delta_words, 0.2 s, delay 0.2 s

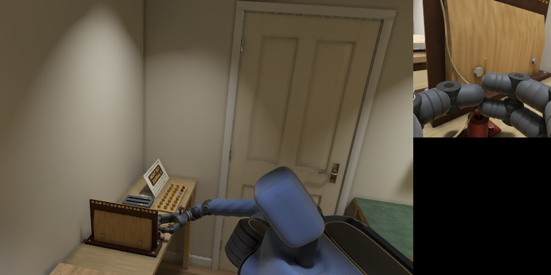R -187 1009 1362, -77 0 -64, -64 0 77, 0, tips 0 -9 158, 15 9 160, -15 8 160. Base. Camera 1073, 2 33 94, 100 -7 0

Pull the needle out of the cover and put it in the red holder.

R down 9 near 1 tipaway 0t500502498i500497498m500498499
